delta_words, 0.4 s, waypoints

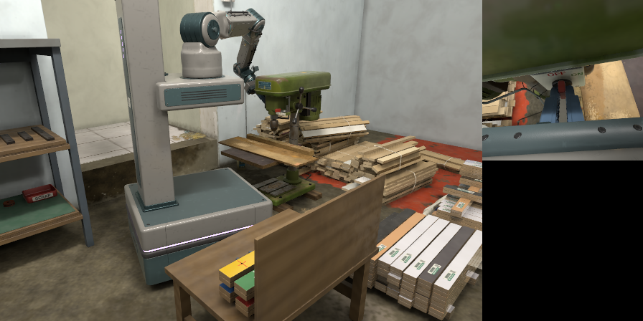R 123 305 1823, 56 70 -45, -73 16 -66, 9. Base. Camera 831, 0 33 94, 100 1 0

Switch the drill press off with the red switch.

R right 1 down 1 near 1 tipnear 6 tipleft 6 close 9 B500500500
